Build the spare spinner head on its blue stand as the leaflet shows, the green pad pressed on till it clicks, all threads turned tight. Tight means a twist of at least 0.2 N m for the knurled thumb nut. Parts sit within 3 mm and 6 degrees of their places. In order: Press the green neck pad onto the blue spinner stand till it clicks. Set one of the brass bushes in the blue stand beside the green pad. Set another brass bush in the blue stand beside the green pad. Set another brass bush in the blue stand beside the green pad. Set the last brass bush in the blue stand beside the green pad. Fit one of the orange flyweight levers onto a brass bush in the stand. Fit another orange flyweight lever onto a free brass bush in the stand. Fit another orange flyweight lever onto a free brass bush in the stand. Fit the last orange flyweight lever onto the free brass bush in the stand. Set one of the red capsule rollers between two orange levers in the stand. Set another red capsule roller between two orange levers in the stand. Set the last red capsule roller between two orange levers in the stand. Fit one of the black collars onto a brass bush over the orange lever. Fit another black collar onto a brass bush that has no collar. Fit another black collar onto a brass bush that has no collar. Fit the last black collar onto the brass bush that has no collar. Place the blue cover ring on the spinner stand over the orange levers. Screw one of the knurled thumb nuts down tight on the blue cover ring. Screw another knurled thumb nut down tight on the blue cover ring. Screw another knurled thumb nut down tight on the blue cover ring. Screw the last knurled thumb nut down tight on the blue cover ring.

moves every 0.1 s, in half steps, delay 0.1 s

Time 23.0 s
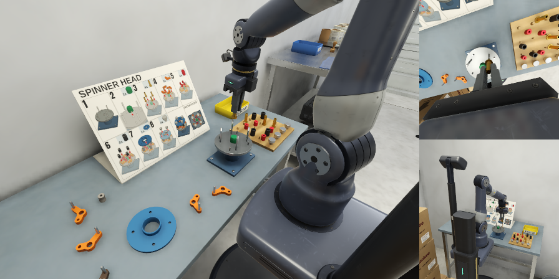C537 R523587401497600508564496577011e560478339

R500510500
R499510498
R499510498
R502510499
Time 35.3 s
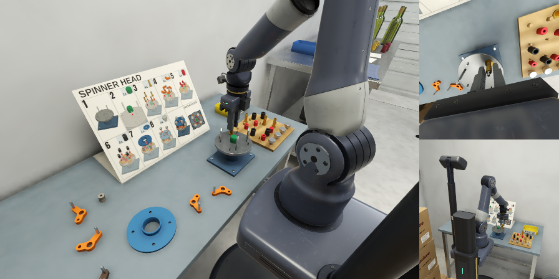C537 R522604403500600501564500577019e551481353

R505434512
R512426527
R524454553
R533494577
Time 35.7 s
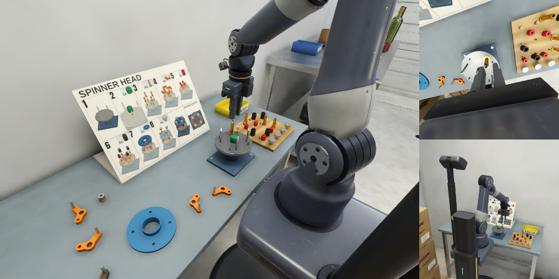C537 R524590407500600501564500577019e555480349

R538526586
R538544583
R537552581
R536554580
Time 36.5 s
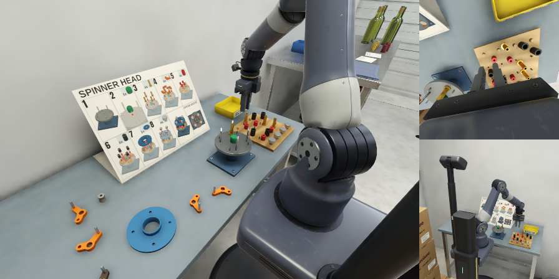C537 R540608442501600499564500577019e553494382

R520530546
R514522532
R509510516
hold
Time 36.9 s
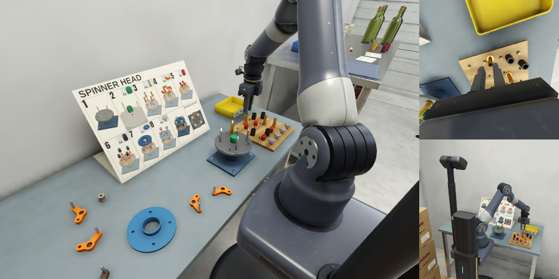C537 R544614451500600499564501577019e554499389

hold
hold
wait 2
R499498496
hold
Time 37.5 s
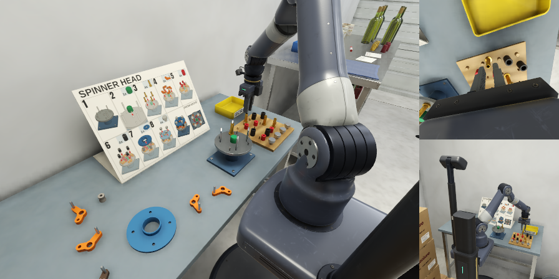C537 R544614451500600500564500577019e554499389

hold
hold
R500520500
R500540500
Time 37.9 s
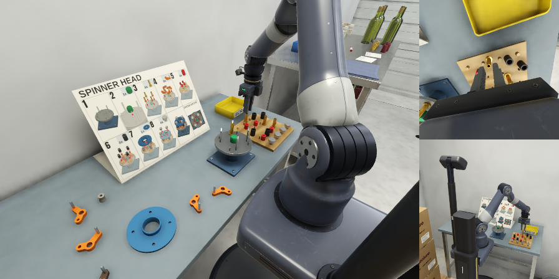C537 R544615451500600500564500577019e554499390

R499540498
R500528497
R502514499
hold
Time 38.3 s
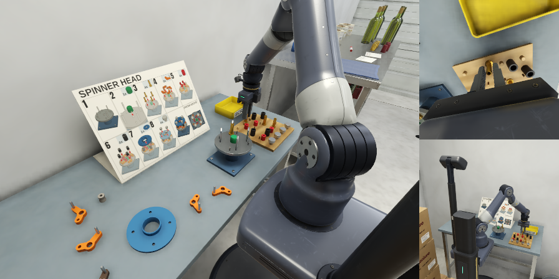C537 R544622451500600500564500577019e553502393

hold
R499498498501500502481
hold
R502500499
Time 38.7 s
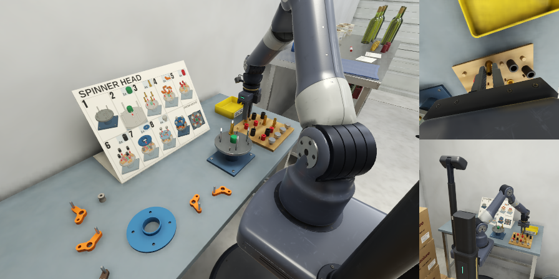C537 R544622451500600500564500577012e553502393

hold
hold
hold
R500476497
R500450494
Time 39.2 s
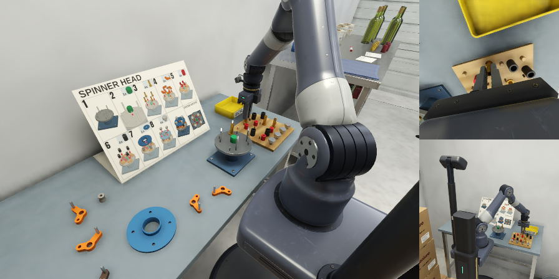C537 R544621451500600500564500577011e554501392

R498430478
R494424458
R490428435
R487438417
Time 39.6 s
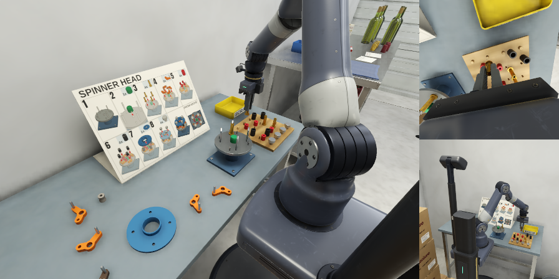C537 R542605442500600500564500577011e555491379

R487452407
R486462402499500498500
R486466402
R484468404
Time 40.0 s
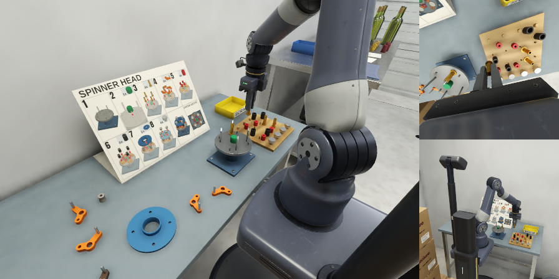C537 R539596422501600501564499577011e556482360

R486468402
R487468404
R488472411
R488478424
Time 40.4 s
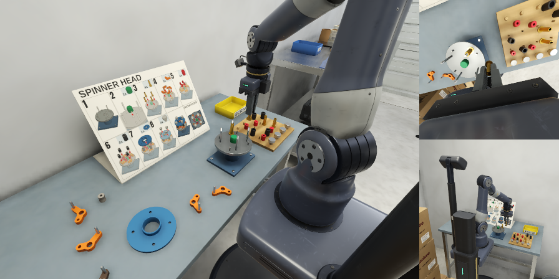C537 R536590401501600501564499577011e560478340

R491490445
R495500463
R497502481
R499500496
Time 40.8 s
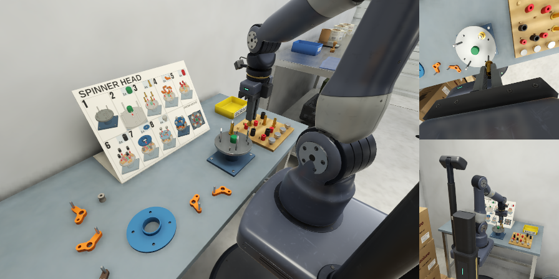C537 R534589392500600500564499577011e563478333

R500500500
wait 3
R501500502
R500500503
R500500503
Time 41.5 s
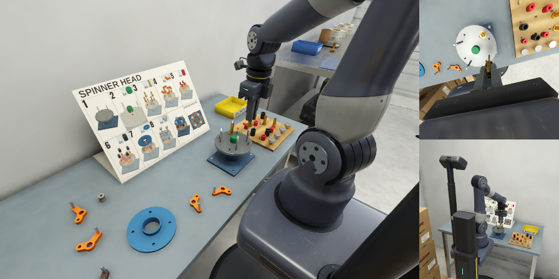C537 R534589393500600500564500577011e563478333

hold
hold
R502502499
R502506499503500500500
R500510500504500499500
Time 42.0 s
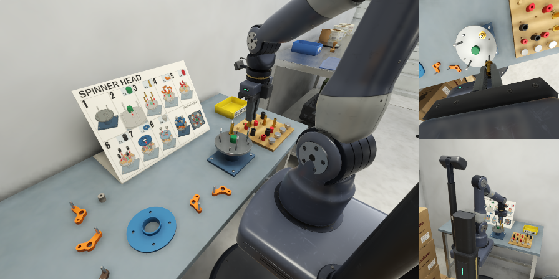C537 R534589393500600501564499577011e563478333

R500510500503500497500
R500510500503500497500
R500510500
R499508498
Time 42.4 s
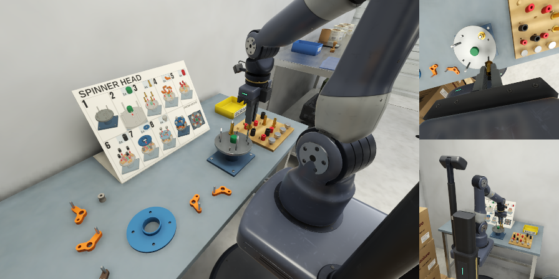C537 R534592393502600503564496576011e562478334

R500508500
R500510500
R500510500
R500506500
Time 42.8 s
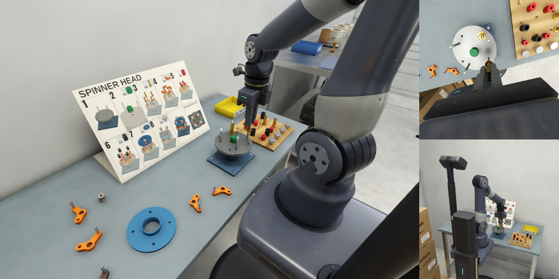C537 R534594392502600503564496577011e562478336

R502504499
hold
hold
hold
R500510500497500503500
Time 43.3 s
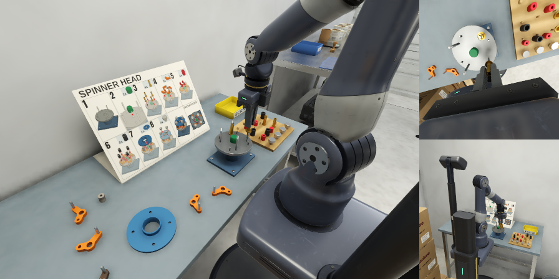C537 R534594392502600503564496577011e561478336

R501520502495500504500
R501530502494500502500
R501534502
R501530502
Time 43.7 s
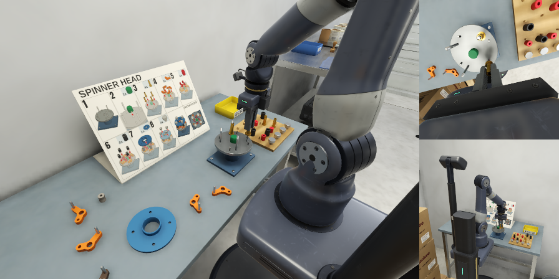C537 R534599393500600500564500577011e559478342

R501524502
R500518500
R500514500
hold
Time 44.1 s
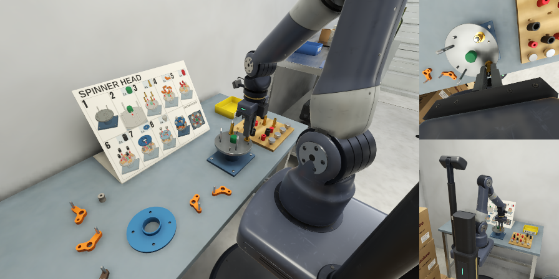C537 R534604393500600500564500577011e557479346

hold
hold
R503500500498500501510
R503500500498500501508
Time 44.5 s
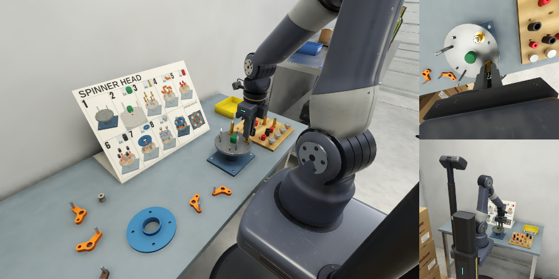C537 R534605393500600500564500577011e557479347

R500500500
hold
R500488500
R501466502502500499500
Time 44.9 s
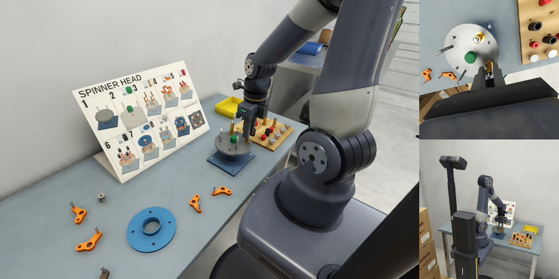C537 R534605393500600499564501577019e557479346

R504444505
R507426512
R518434534
R533462561
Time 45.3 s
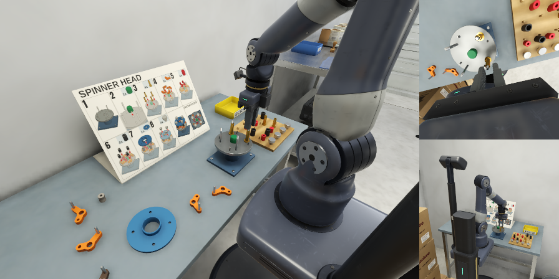C537 R536592395500600500564500577019e562478337

R542496577
R545522582
R544538580
R543546579
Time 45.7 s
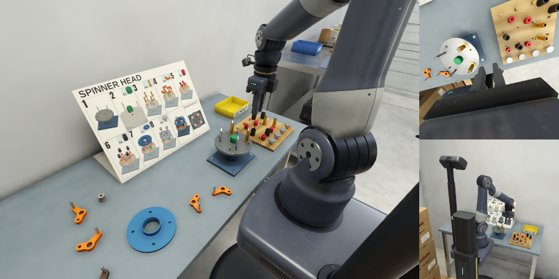C537 R545592411500600500564500577019e560480351

R543548579
R543548579
R542548577
R542548577
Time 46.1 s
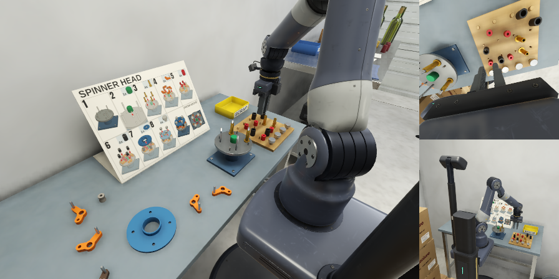C537 R554603428500600500564501577019e560486370

R539544572
R536538564
R528530552
R522524539
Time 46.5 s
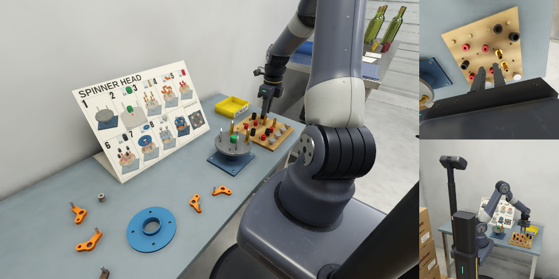C537 R562612443500600499564500577019e563494384

R512514524
R505504509
hold
hold
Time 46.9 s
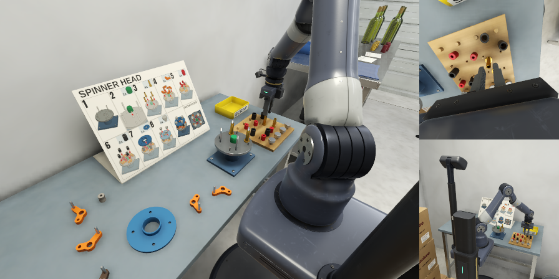C537 R565614447500600500564500577019e564496387

hold
hold
hold
R500498497
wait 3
R499520498
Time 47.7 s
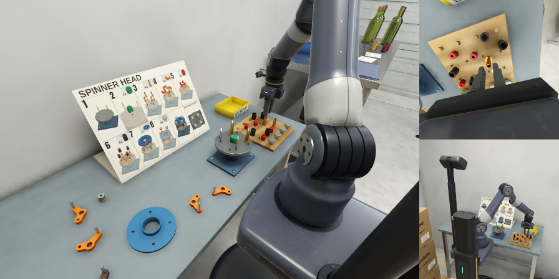C537 R565614447500600500564500577019e564496387

R499538498
R499538498
R499526498
R499514498
